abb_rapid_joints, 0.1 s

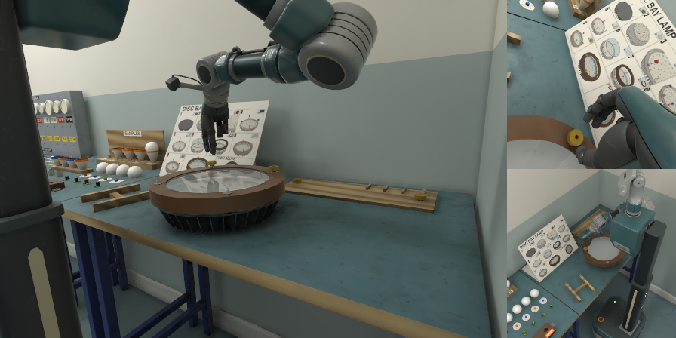R joints 40 45 -75 128 30 -62 34, 373 2 140, 0 -1 -100, 67 74 -1, 33, tips 15 23 125, 24 71 125, 7 71 125, -10 40 66, -22 39 59. Torso joints 822. Base. Camera -248 -545 249, 82 54 -21, 54 -84 -5
MoveAbsJ [40.4,44.6,-75.2,128.2,29.9,-62.4,33.9], vmax, fine, tool0;
g_MoveTo 33.0;
Set_thumb [14.7,22.8,124.8];
Set_index [24.0,70.8,125.2];
Set_middle [6.7,70.8,124.9];
Set_ring [-9.9,40.3,66.1];
Set_little [-21.6,39.5,59.4];
Set_torso [822.3];
Set_base [0.0,0.0,0.0];

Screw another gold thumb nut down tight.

MoveAbsJ [49.9,47.0,-81.0,122.5,53.6,-50.3,4.3], vmax, fine, tool0;
g_MoveTo 32.5;
Set_thumb [14.6,22.9,124.8];
Set_index [24.0,70.2,125.1];
Set_ring [-9.9,40.4,66.2];
Set_little [-21.4,39.2,59.5];
Set_base [-0.1,0.0,0.0];
